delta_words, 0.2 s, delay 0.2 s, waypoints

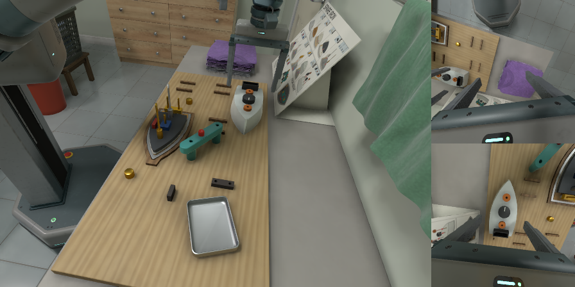R 128 338 629, 0 100 0, -99 0 16, 120. L 17 185 908, 0 100 0, -28 0 96, 128. Base. Camera 448, 4 68 73, 100 -6 0

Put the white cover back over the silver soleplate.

R down 45 tipaway 0 L right 0 tipaway 0 B500500500
